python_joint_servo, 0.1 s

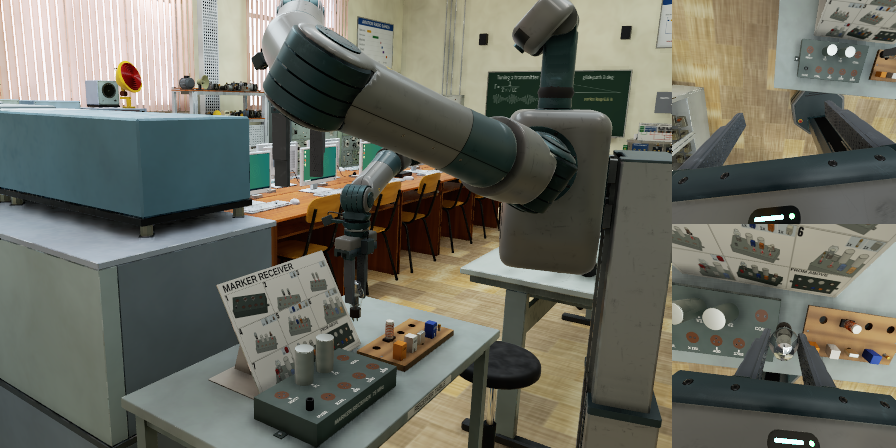R joints 88 33 -111 117 -101 72 -80, 501 -136 208, -1 -1 -100, -24 -97 1, 42. L joints 120 57 -88 119 119 -106 66, 455 300 579, 0 0 -100, 0 -100 0, 128. Torso joints 867. Base. Camera 28 1200 709, 36 -91 -21, -93 -37 2
right.servo_j([1.543, 0.580, -1.929, 2.046, -1.767, 1.259, -1.399])
right.gripper.move(0.042)
left.servo_j([2.099, 0.994, -1.528, 2.078, 2.069, -1.843, 1.159])
left.gripper.move(0.128)
torso.move(0.867)
base.move(0.000, 0.000, 0.000)

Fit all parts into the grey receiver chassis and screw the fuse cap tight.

right.servo_j([1.549, 0.418, -1.891, 1.939, -1.714, 1.275, -1.356])
right.gripper.move(0.031)
left.servo_j([2.099, 0.995, -1.528, 2.079, 2.070, -1.842, 1.159])
